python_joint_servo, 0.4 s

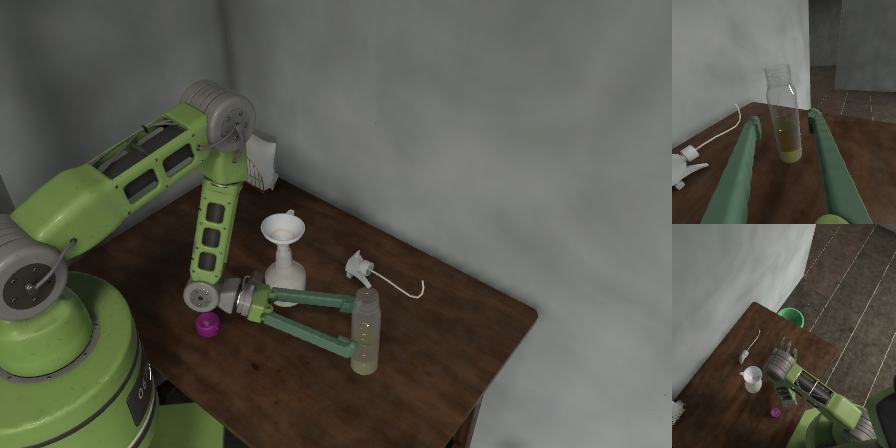R joints -42 74 126 -129 87 16, 607 149 129, 95 -20 -26, -21 -98 0, 97. Torso joints 106. Camera 489 -709 1170, 8 75 -66, 99 -10 0
arm.servo_j([-0.731, 1.293, 2.198, -2.248, 1.522, 0.283])
arm.gripper.move(0.097)
torso.move(0.106)

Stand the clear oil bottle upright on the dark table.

arm.servo_j([-0.923, 1.207, 2.353, -2.071, 1.501, 0.379])
arm.gripper.move(0.110)
